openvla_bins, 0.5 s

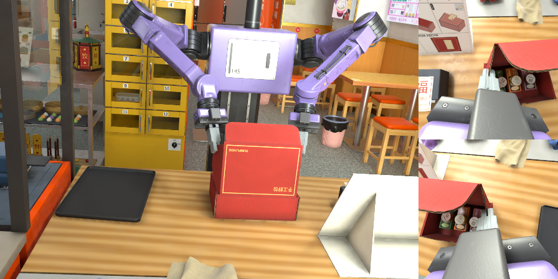R 20 26 1307, 16 93 -32, -92 3 -39, 2. L 285 38 1337, -16 92 -36, -98 -11 17, 2. Base. Camera 650, 8 -94 -32

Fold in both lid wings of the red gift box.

139 132 145 97 191 137 4 113 131 142 106 63 113 0 128 128 128
